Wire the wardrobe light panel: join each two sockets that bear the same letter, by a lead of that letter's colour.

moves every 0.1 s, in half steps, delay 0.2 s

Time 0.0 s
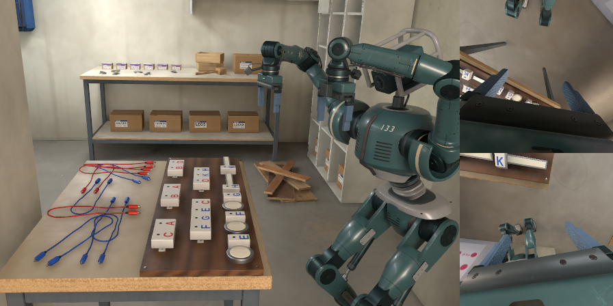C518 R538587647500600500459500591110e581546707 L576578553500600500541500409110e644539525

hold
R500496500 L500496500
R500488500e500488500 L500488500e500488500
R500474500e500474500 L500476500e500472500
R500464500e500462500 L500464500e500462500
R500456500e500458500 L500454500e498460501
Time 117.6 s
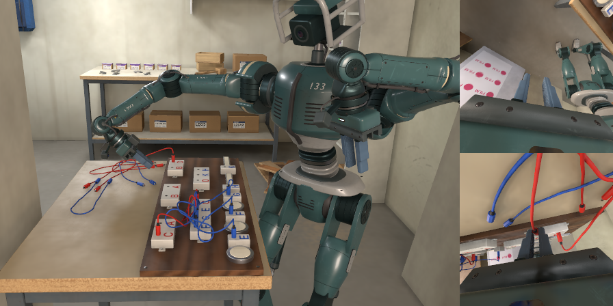C518 R433628604570572505494500600011e449563647 L568576457524596511457500590026e625531473

R520460486501532538500
R527466482503532537500
R532474480506530535500
R537482475508530534500
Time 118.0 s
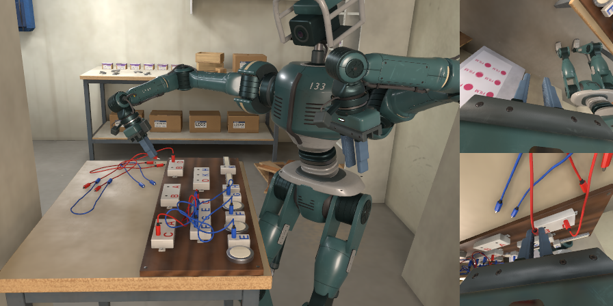C518 R438619601546588491518500598011e459562664 L568576457524596511457500590026e625531473

R540486473511530535500
R541492475514530533500
R540494473516532532500
R540498473518532531500
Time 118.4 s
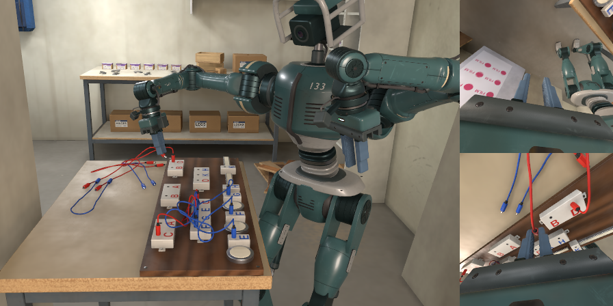C518 R446616596518598492540500592011e463563670 L568576457524596511457501590026e625531473

R540500473518530531500
R540500473519530529500
R540500473522532527500e449474420
R540502473525532528500e443466399
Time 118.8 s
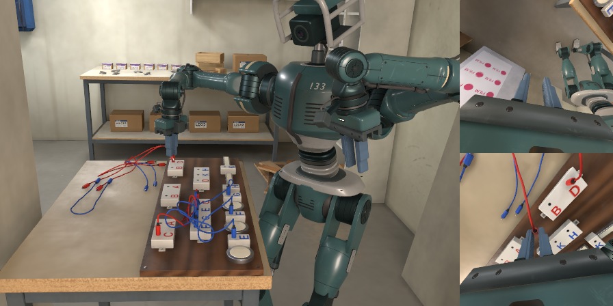C518 R455616590494600505561500580011e457561662 L568576457524596511457501590026e625531473

R539504474525532528500e449466378
R539504476528532524500
R539506476529532522500
R541508475530530521500e488472350
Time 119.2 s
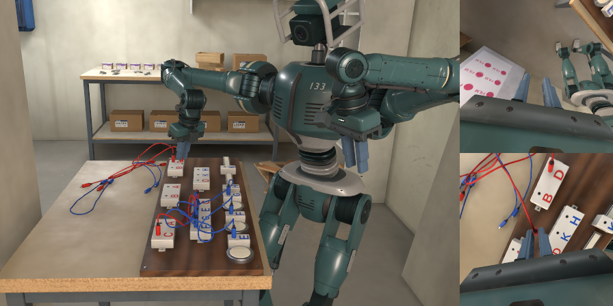C518 R464617584477593528578500563011e445554636 L568576457524596511457501590026e625531473

R543510474529530519500e502462356
R541518475522524514500e514472379
R539526479515516508500
R524530486
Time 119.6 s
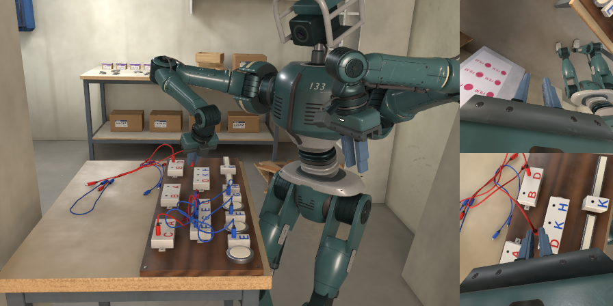C518 R473620579474581553590500545011e445548605 L568576457524596511457501590026e625531473

R511528495
R504518498
hold
R500500500500500500500
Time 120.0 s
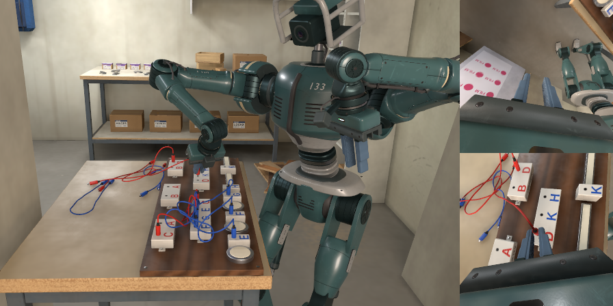C518 R476625577474579556591500542011e446551598 L568576457524596511457501590026e625531473

hold
hold
hold
hold
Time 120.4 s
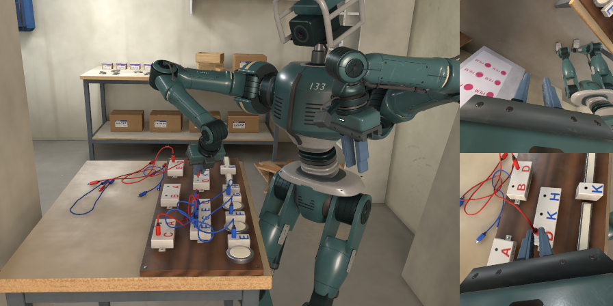C518 R476625577474579556591500542011e446551598 L568576457524596511457501590026e625531473

R499502498
R499504498
R499506498
R499508498
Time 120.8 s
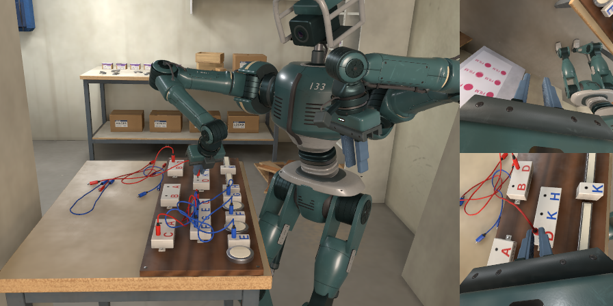C518 R476625577474579556591500542011e446551598 L568576457524596511457501590026e625531473

R500510500
R500512500
R500512500
R500512500
